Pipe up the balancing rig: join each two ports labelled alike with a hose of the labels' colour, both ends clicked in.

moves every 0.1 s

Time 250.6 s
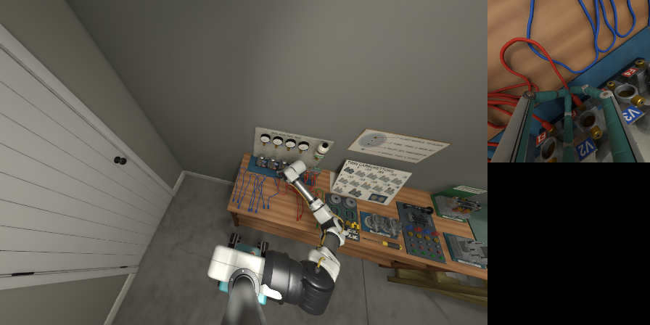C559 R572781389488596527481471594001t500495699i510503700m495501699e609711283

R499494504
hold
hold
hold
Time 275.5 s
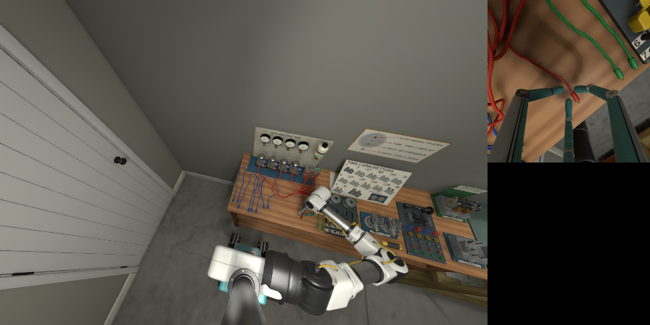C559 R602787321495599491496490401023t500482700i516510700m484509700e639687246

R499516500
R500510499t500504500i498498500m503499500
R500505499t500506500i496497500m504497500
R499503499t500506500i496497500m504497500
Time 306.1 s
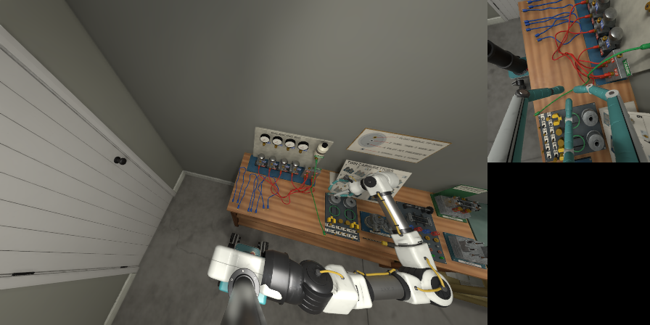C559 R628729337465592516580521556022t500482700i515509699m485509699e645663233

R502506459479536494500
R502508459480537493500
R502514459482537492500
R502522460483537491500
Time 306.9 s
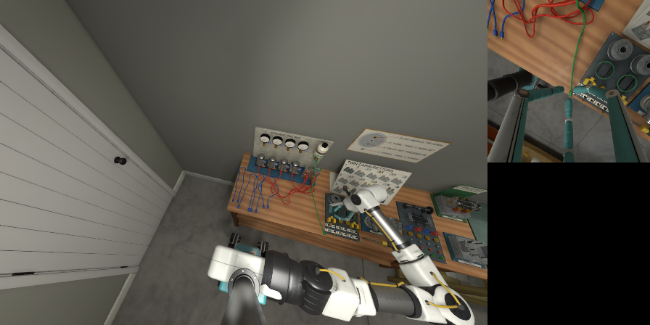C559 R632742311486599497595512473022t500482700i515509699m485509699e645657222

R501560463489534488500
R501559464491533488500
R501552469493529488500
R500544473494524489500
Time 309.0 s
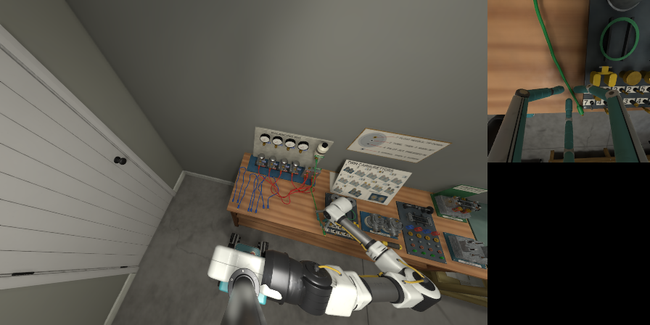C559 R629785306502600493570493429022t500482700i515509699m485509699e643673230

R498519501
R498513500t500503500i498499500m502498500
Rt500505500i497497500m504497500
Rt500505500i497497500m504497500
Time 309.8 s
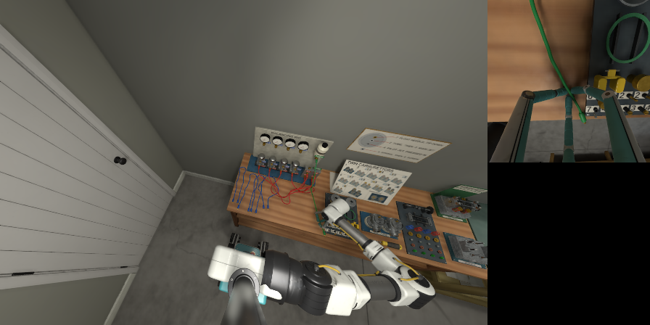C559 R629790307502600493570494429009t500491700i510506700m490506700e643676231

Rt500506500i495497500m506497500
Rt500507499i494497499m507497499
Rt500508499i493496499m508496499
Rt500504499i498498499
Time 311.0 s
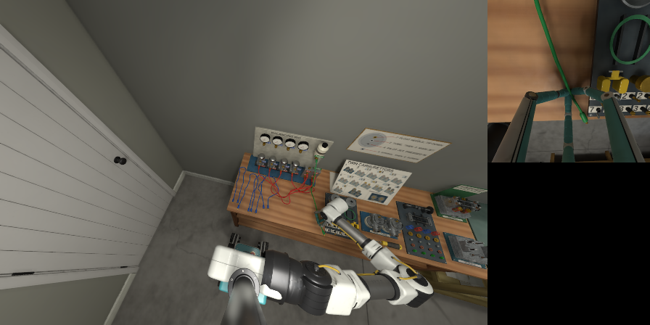C559 R627790308502600493570494429002t500496700i509507701m494502701e643677232

R474497515500498500500
R474499515500497500500
R477500513
R483500510500498500500
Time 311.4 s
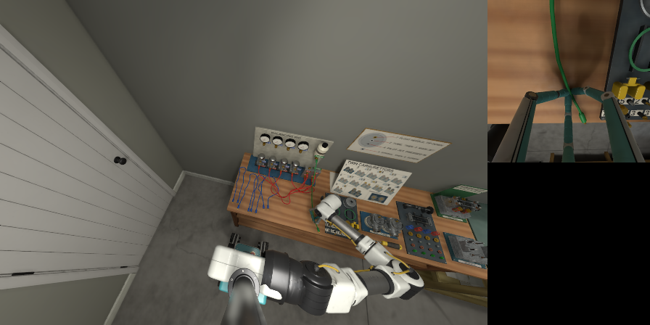C559 R620790312502600493572494431002t500496700i509508701m494502701e641681236

Rt500507496i488491494m511495494
Rt500495498i499497497m499502497
Rt500487500i507502499m491507499
Rt500486500i507503500m489509500
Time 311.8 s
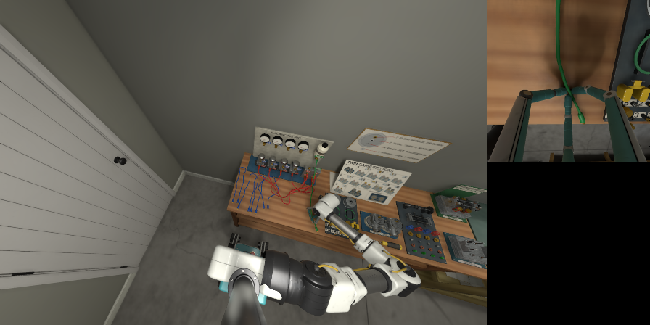C559 R618790314502600493573494432009t500489699i511507699m491503698e641682238

Ri507503501m489508502
Rt500497500i502501500m496502500
Rm501500500
Rt500501500m502499500
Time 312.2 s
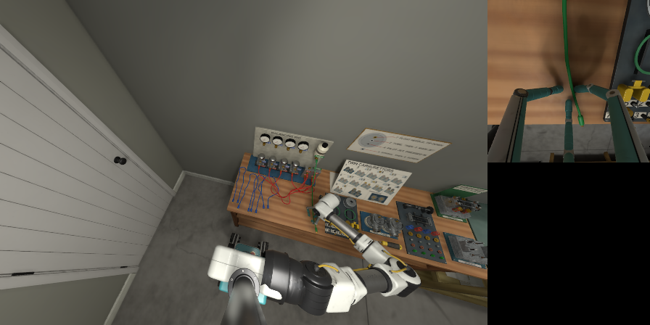C559 R618790314502600493573494432027t500480699i517510699m482510699e641682238

R498495499t500501500
R498491499
R499483498500497500500
R500477497500494500500
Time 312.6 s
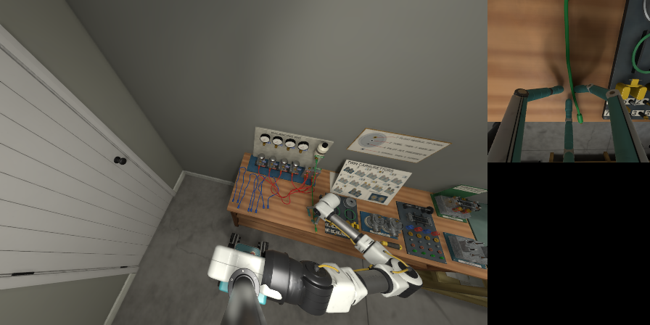C559 R618787314502600493574494433025t500481699i517510699m484510700e641682237

R502475492498486500500t500504499i494497498m506496498
R503476487497478501500t500501500i499499500m501499500
R504480482496469502500t500503499i496498499m504497499
R506482479495464503500t500499501i502501501m498501501
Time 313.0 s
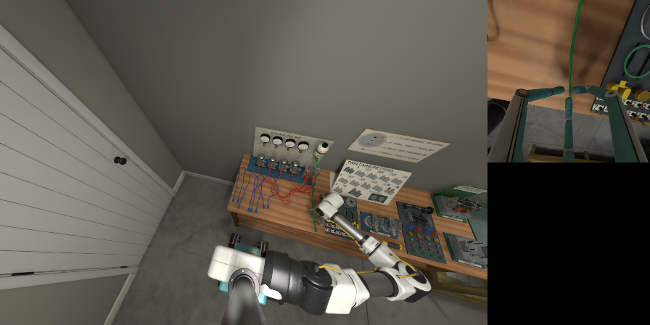C559 R619780310503600491588493452018t500484699i513508698m487507699e643677234

R506483478494460504500
R506484477494459504500
R506484478494460505500m499501500
R506486478494463505500
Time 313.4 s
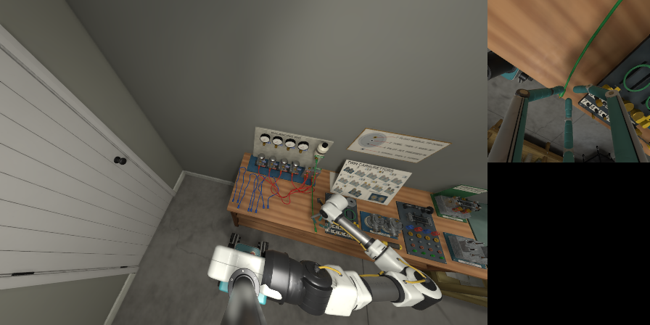C559 R621776303503599487599495489022t500482700i515509699m485508699e644672231

R505488482495469504500
R503491487496477503500
R501494492498486502500
hold
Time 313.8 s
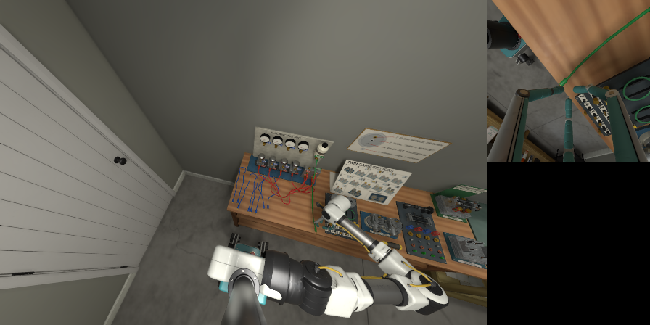C559 R623773299504598483598500519022t500482700i515509699m485509699e644669228

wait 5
R499499500
hold
hold
R498504501501503500500
R497510502502506500500
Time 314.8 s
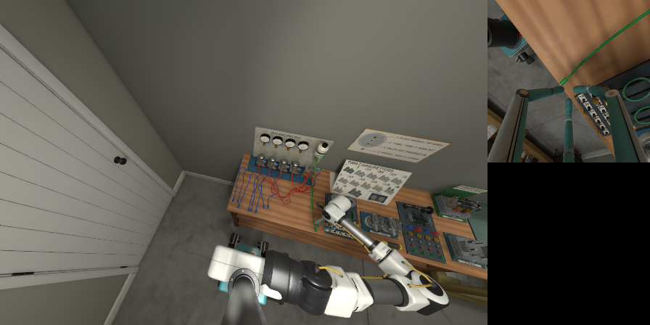C559 R623773298504598483598500521022t500482700i515509699m485509699e644669228

R496521505504512500500e500502502
R495529507506517500500e499506503
R495533508506518500500
R495533506505515500500
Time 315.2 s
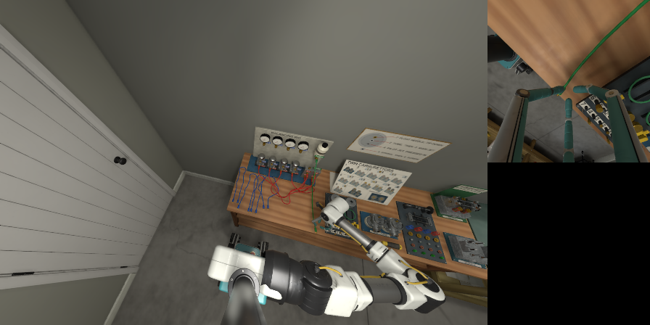C559 R622780301501599487600500508022t500482700i515509699m485509699e644671230

R496527502503510500500
R498521499
R498513497
R499508496501501500500t500504500i498499500m502499500
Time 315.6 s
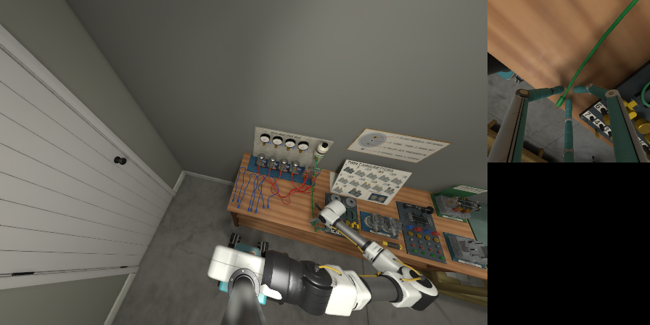C559 R621789302500599490600500496022t500482700i515509699m485509699e643674230

R499504497t500506500i496498500m504498500
Rt500506500i496498500m504498500
Rt500506499i496498500m504498500
R498501498t500506499m504498500
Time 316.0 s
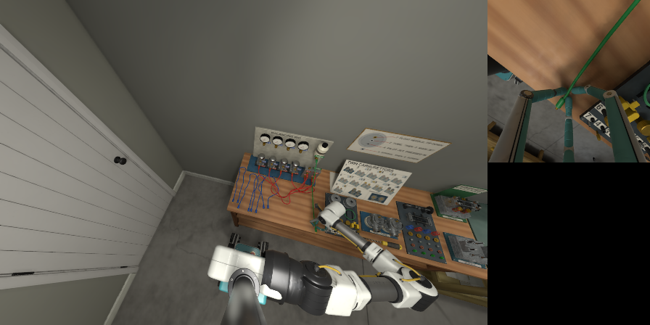C559 R622790301500600491600500496012t500489700i511507699m489507699e643674230

Rt500505500i497498501m504497500
Rt500505500m505497500
Rt500507499i496497500m506496499
Rt500508499i495497500m503498499
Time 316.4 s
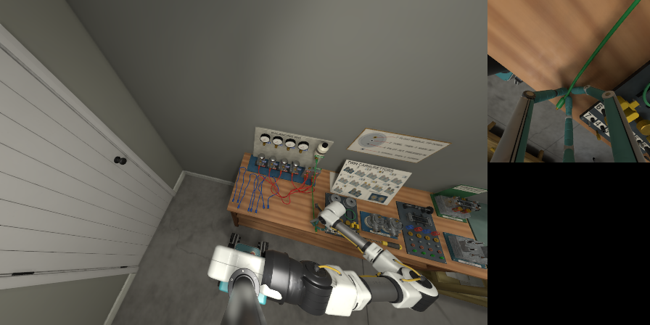C559 R622790302500600491600500496010t500491701i511507700m489507701e644674230

Rt500503499
Rt500506497i496496498m507496497
R499499498t500513495i487492495m515490494
R498494497t500519492i480488491m522486490
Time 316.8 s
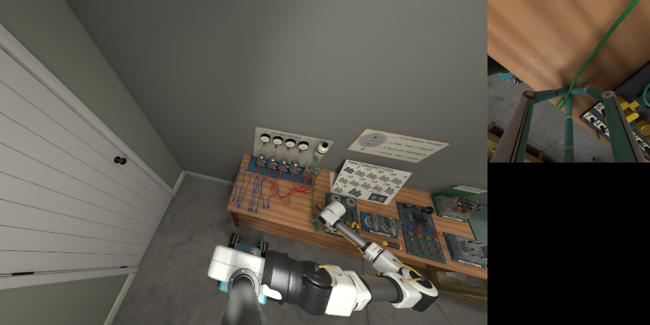C559 R622790301500600491600500496009t500492700i510506700m489507701e643674230

R498486498t500521492i478486490m525485489
R498479499i479486490
R498479499
R499482499
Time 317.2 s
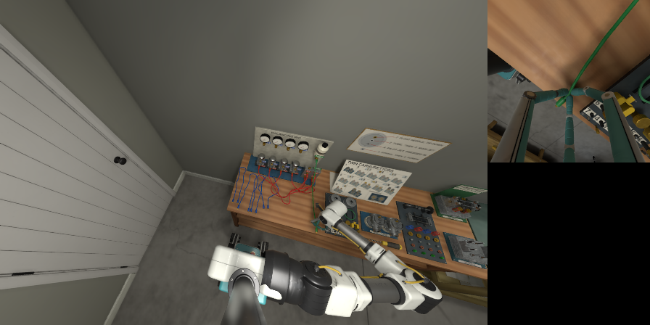C559 R621786301500600490600500496005t500493700i508507699m493506700e644672229

R499488500
hold
hold
hold
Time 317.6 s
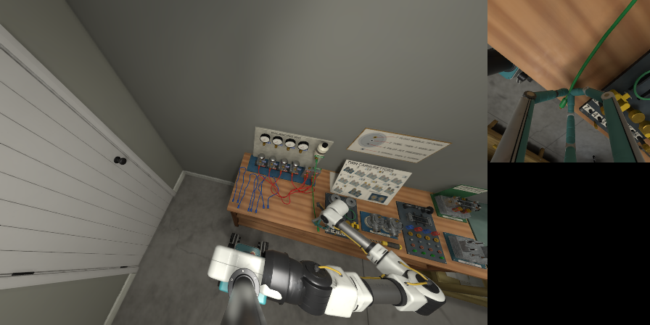C559 R621783301500600490600500496002t500493700i507507699m499507698e644671228

hold
R497496504499502500500t500526489i473482486m522481487
R495492511498506500500t500527488i472481484m524480485
R491485523497511501500i471481484
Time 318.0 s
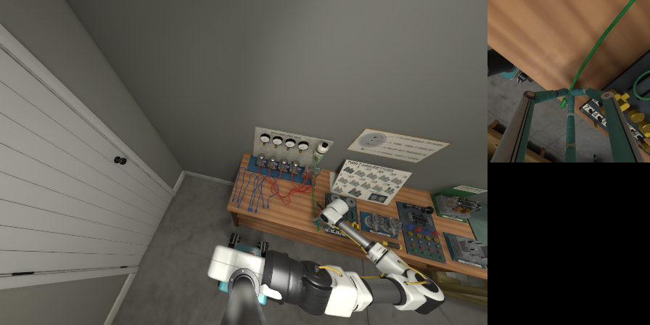C559 R621782302499599490600500494002t500493700i507506699m499506698e644671229

R487479533495517501500
R482471547494523501500
R478465557494527499500
R475459565497528497500
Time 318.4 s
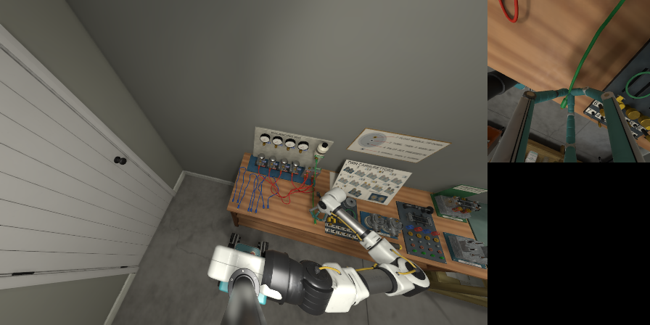C559 R616775315496599485596500472002t500493700i507506699m499506698e642677241

R472456568501528494500e488513555
R471455568507526491500
R471456567512524489500
R474461558515519489500
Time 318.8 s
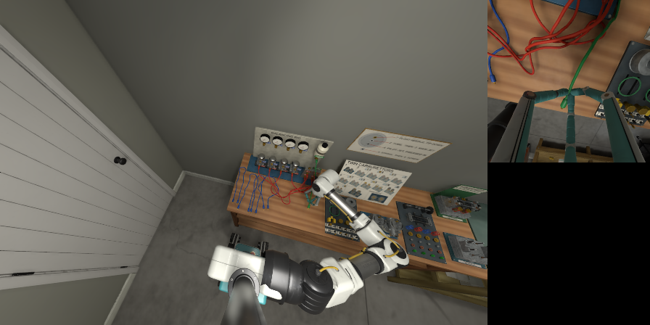C559 R609763333498599488585495448002t500493700i507506699m500506698e638682257

R478467549515515489500
R481472541514512490500e486519521
R482473541516510490500e471551519
R483473544520511487500e455575518
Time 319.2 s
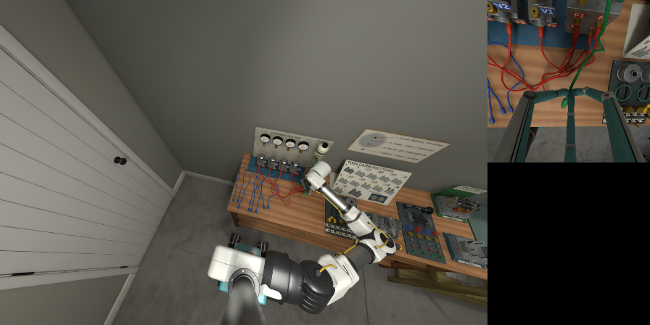C559 R603752353510599505574496433002t500493700i507506699m500506698e634687266

R486474545524511484500e447580515
R492476542528510481500e452566509
R498480537530506477500e460552498
R503486531532502474500e467546486
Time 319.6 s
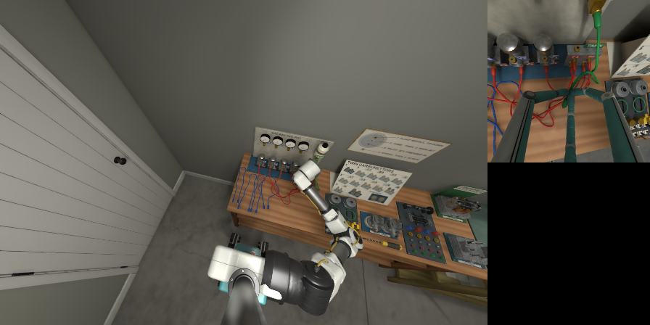C559 R602744368529591530566503425002t500493700i507506699m500506698e618710270

R507490527533500471500e468546475
R511493525533499469500e467546468
R513494525532498468500e467543466
R514496525530498470500e468537468
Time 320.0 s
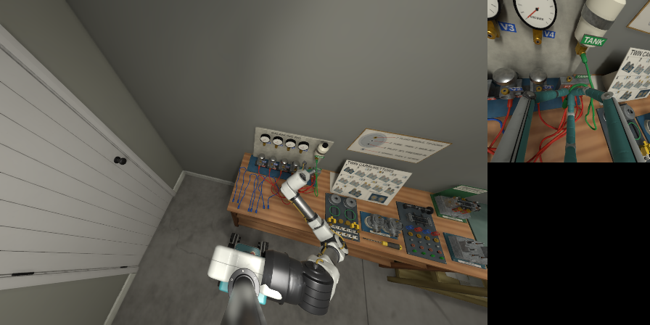C559 R606740378551567554568508427002t500493700i507506699m500506698e608724263

R515498524526498473500e469532472
R517500523521499478500e465529477
R518503521516499483500e464526483
R517505517510499488500e469519490
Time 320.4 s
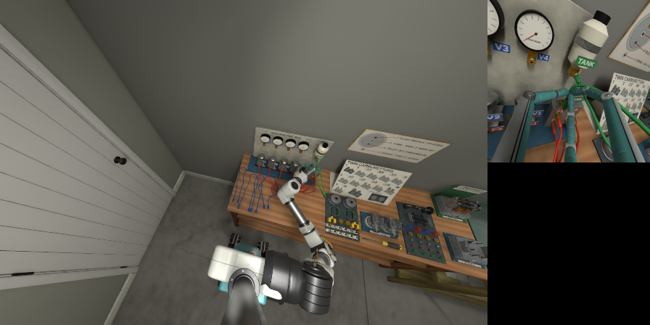C559 R613738388565532569571508430002t500493700i507506699m500506698e597734256

R515506513506499493500e478513494
R512504509e486508498
R508502505e491505499
hold
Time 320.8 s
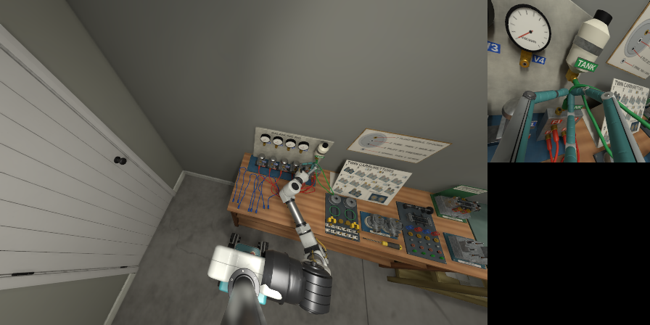C559 R618740392566525571572508431002t500493700i507506699m500506698e590738255

hold
hold
hold
hold
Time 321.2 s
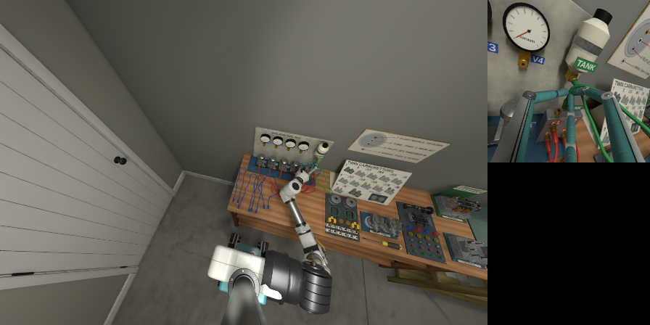C559 R619740392566524571572508431002t500493700i507506699m500506698e590738254

hold
hold
hold
hold
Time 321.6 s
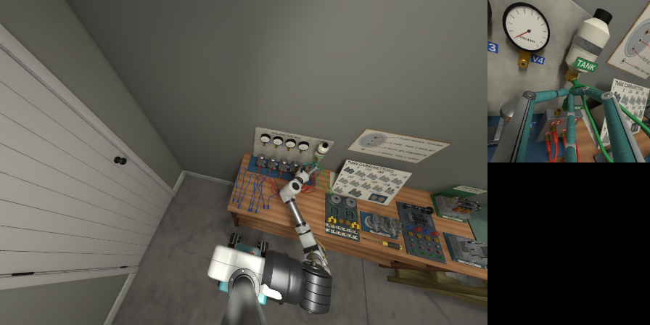C559 R619740392566524571572508431002t500493700i507506699m500506698e590738254

hold
hold
hold
hold
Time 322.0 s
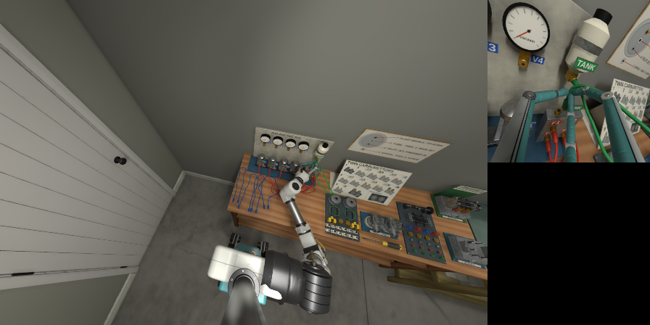C559 R619740392566524571572508431002t500493700i507506699m500506698e590738254

hold
R498500501503500500500e490505498
R497501502505500501500e478510495
R496502503507499501500e464515493
R496502502508499501500e459516492
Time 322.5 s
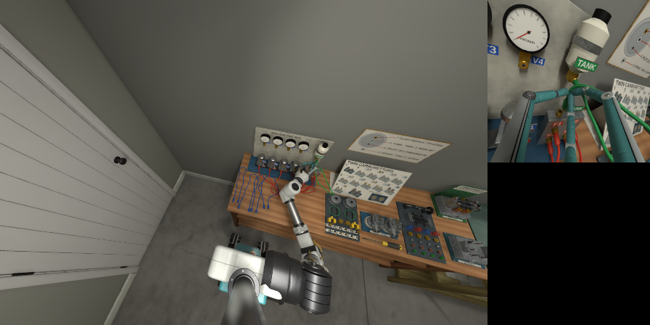C559 R618740393565522572572511431002t500493700i507506699m500506698e584741254

R497502500e467512494
hold
R499500499
hold
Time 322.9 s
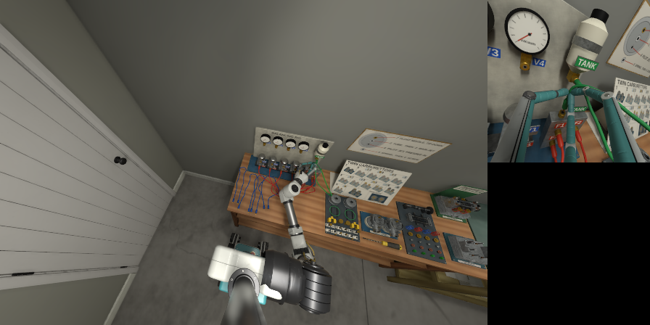C559 R618741393565519574572515433002t500493700i507506699m500506698e576744252

hold
hold
hold
hold
R497499499e496502499
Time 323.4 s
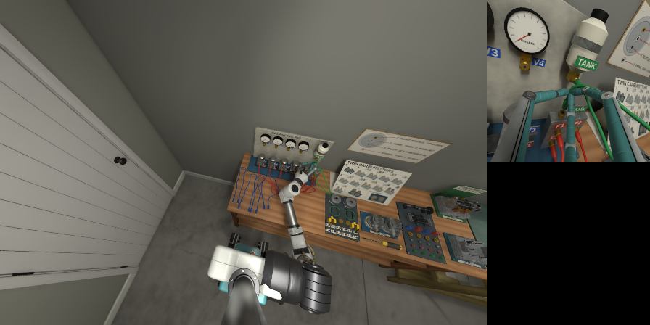C559 R618741393565519574572515433002t500493700i507506699m500506698e576744252

R495499498e491503499
R495501498e486504498
R496502498500500500500e486504499
R499503499e486503500
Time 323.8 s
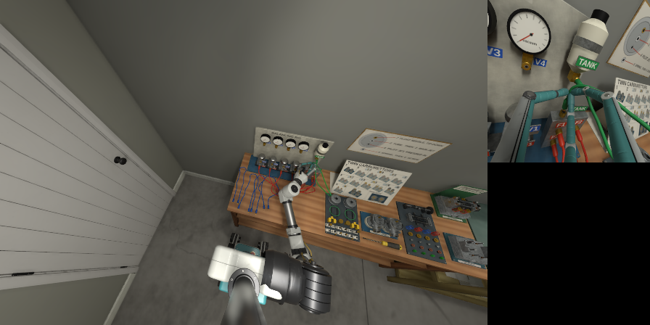C559 R617741393565519574572515433002t500493700i507506699m500506698e572745252

R500503500e487503501
R502502501e488502502
R501503501e488502502
R502503502e488501503
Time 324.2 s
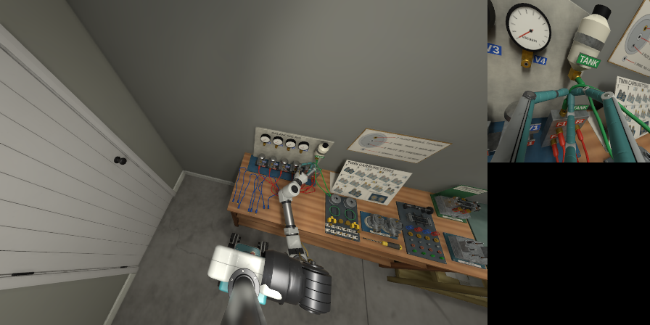C559 R618742393565519574572515433002t500493700i507506699m500506698e568746252

R501503501e488501503
R501503501e488501502
R500503499e487502501
R500504498e487502500
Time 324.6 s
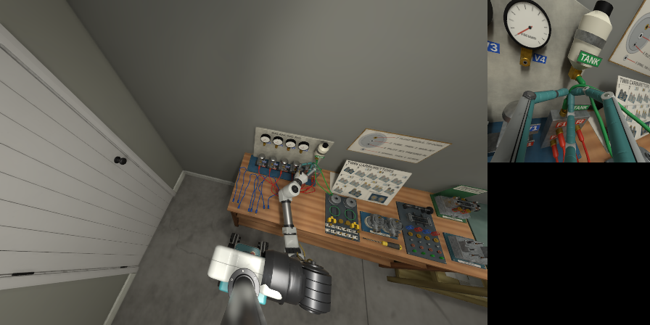C559 R619743394565519574572515433002t500493700i507506699m500506698e564746253

R500505496e487502498
R500505495e487502498
R500505495e487502498
hold
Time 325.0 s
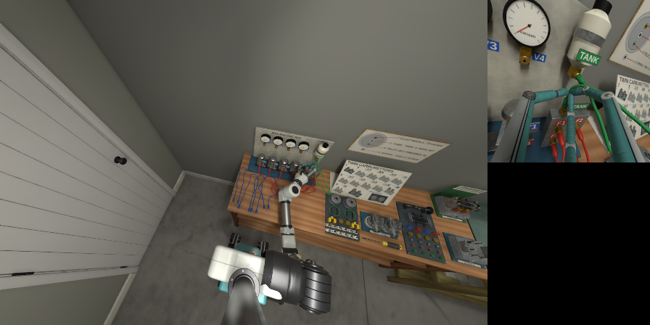C559 R619744394565518574573515433002t500493700i507506699m500506698e560747253

hold
hold
hold
hold
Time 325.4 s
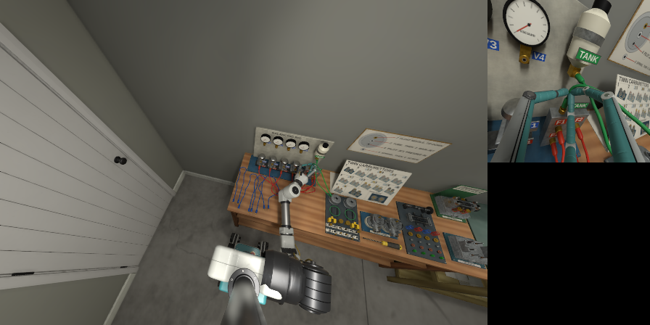C559 R619744393565518574573515433002t500493700i507506699m500506698e559747253

hold
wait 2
R499504499e496500500
R499505499e491500501
R499506499e487500501
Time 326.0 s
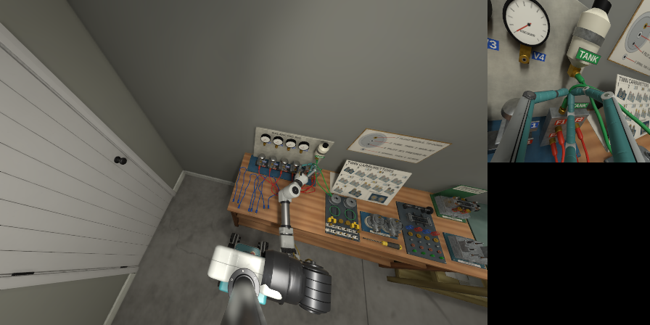C559 R619744393565518574573515433002t500493700i507506699m500506698e558747253

R499506499e487500501
R499506499e490501501
hold
hold
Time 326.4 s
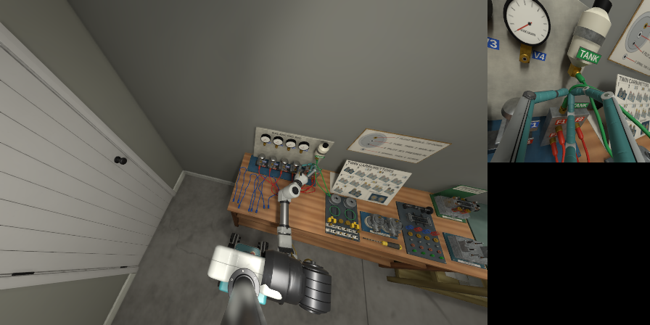C559 R620745393565518574573515433002t500493700i507506699m500506698e554747254

hold
hold
R500507499t500529486i469480482m526479483e497500500
R500509499t500530486i468479482e492500500
R500513499e489499501
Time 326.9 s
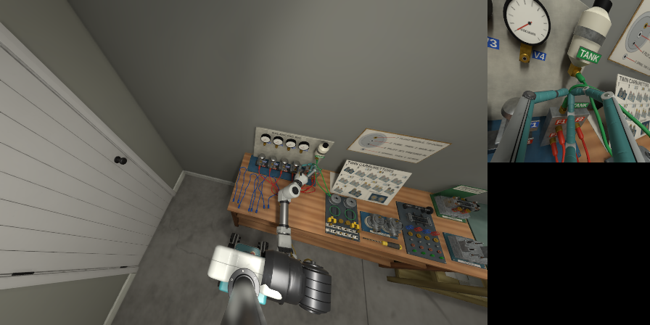C559 R620745394565518574573515433002t500493700i507506699m500506698e553747254

R500516499e487499501
R499519500e487499501
R499522500m526478483e487500501
R499523500i468480482e487500501
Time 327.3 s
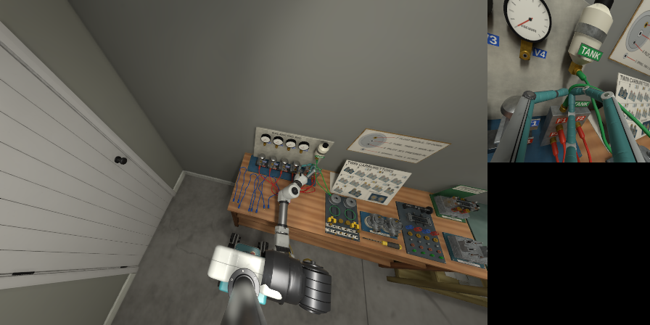C559 R620747394565517574573515433003t500493700i508505699m501507698e550747255

R500522500e488500501
R501519499e491500501
hold
Rt500522490i464489484m511487492
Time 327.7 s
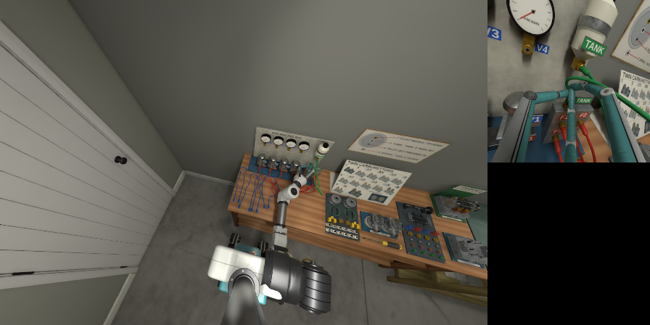C559 R620749394565517574573515433006t500498698i515498699m510501693e547747256

Rt500516494i470494489m504491497
Rt500511496i477498493m498495500
Rt500506498i484502496m492498503
Rt500506498
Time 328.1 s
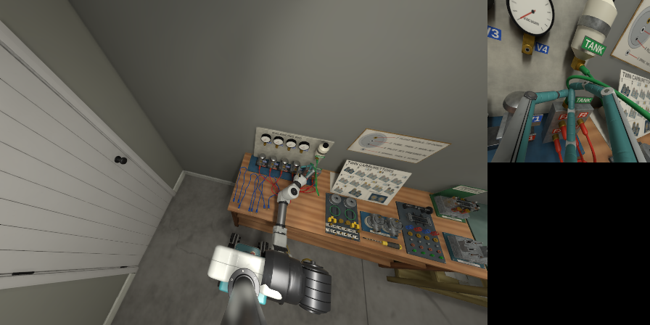C559 R620749394565517574573515433007t500497698i518499700m509501693e547747256

Rm492498503
Rt500506498
hold
hold
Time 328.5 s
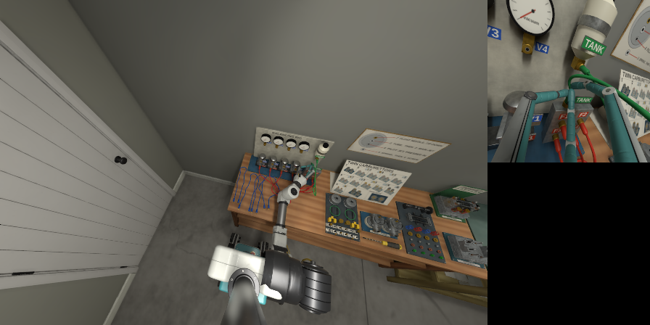C559 R620749394565517574573515433008t500496699i519500700m509501694e547747256

hold
hold
hold
hold
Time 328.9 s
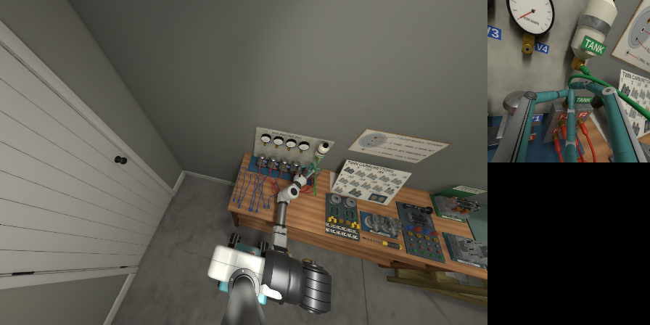C559 R620749394565517574573515433008t500496699i519500700m509501694e547747256

hold
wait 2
R501506500
R500501500
hold
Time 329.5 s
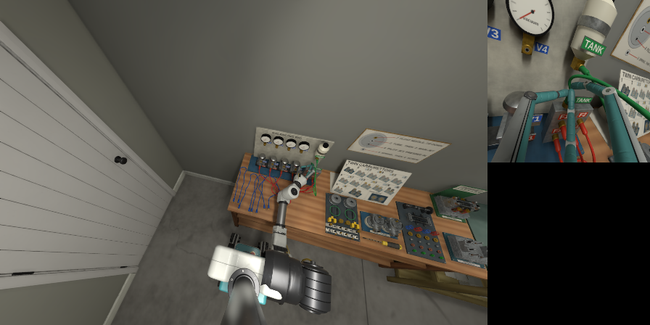C559 R620749394565517574573515433008t500496699i519501700m508501694e546747256

R500502500
hold
hold
R499499500500500500500
hold
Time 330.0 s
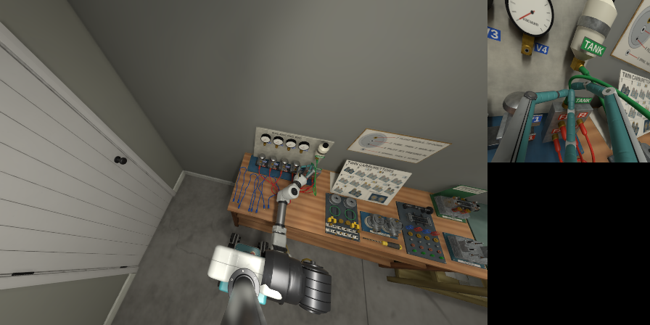C559 R619749393565518574573515433007t500497699i518501700m508501694e545747255

hold
hold
hold
hold
